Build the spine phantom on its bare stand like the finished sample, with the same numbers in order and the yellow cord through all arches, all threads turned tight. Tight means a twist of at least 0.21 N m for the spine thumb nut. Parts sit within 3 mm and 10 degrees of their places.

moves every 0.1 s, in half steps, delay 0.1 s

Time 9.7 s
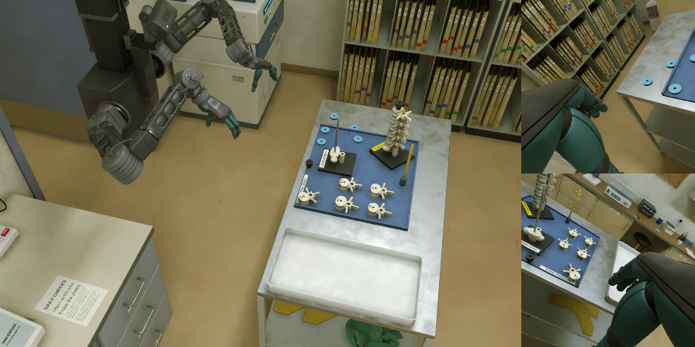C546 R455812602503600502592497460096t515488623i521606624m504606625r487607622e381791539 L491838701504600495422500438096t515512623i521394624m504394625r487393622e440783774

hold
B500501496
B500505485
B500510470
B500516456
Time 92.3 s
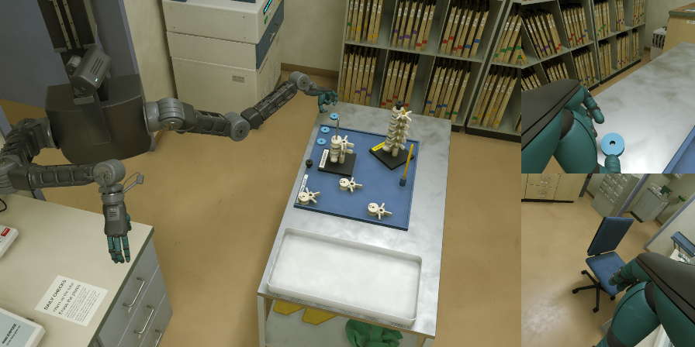C546 R388819483503600498509497400096t515488623i521606624m504606625r487607622e296788527 L567886719534588468432500427029t516484607i516423608m506457574r490460566e461860664

L506508517
L501504506500500500500
hold
hold
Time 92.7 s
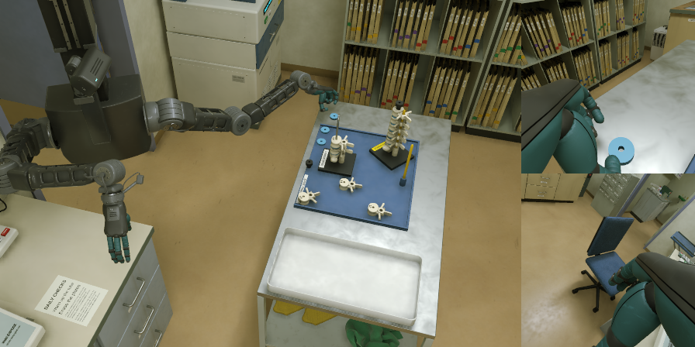C546 R388819483503600498509497400096t515488623i521606624m504606625r487607622e296788527 L568887721534588468431500427030t516484607i516422608m506457574r490460566e462858666

L506516497
L513532492
L519544486
L521548486e501492506
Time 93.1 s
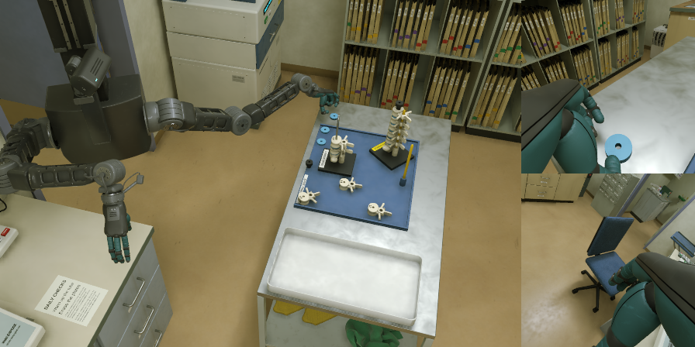C546 R388819483503600498509497400096t515488623i521606624m504606625r487607622e296788527 L570893720534588468431500427030t516484607i516422608m506457574r490460566e462857666

L515544490e499494508
L506534497502500500500e498498504
L504516498
L502506498
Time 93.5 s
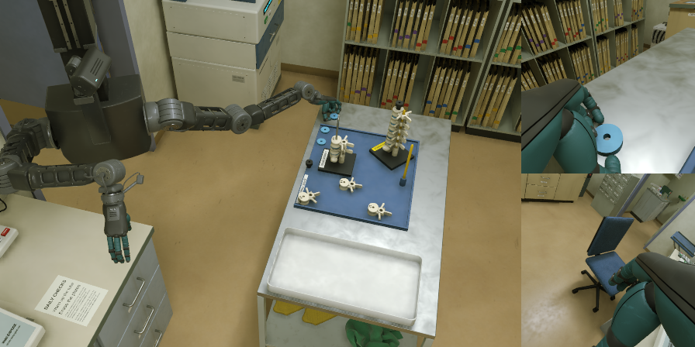C546 R388819483503600498509497400096t515488623i521606624m504606625r487607622e296788527 L572900718534589469431501427030t516484607i516422608m506457574r490460566e462856667

hold
hold
Lt500497499i500505500
Lt501495499i501505500
Lt501494500i501505500
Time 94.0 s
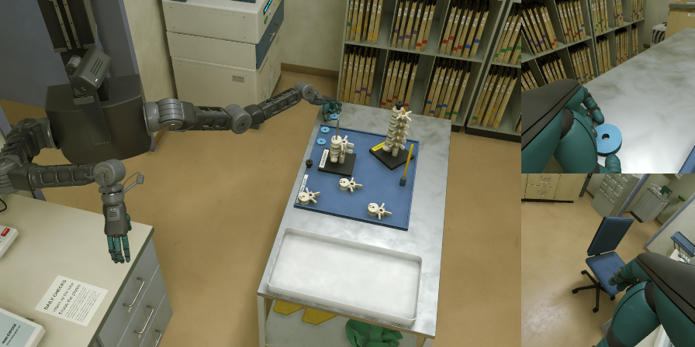C546 R388819483503600498509497400096t515488623i521606624m504606625r487607622e296788527 L572900718534589469431501427027t516483607i516425608m506457574r490460566e462856667

Li500505500
Li500505500
Lt499501500i500501500
Lt499498499i501503499m500500498r500500498
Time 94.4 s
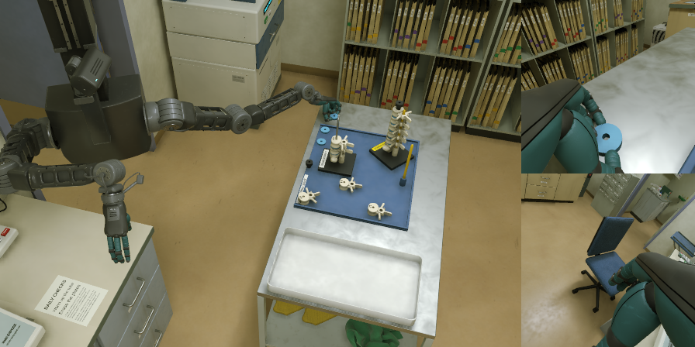C546 R388819483503600498509497400096t515488623i521606624m504606625r487607622e296788527 L572900718534589469431501427022t517479607i517429608m506457574r490460566e462856667

Lt499494498i501506497m500500497r500500497
Lm500500497
Lt500492498i501508497m500500497r500500497
Li501508498m500500497r500500497
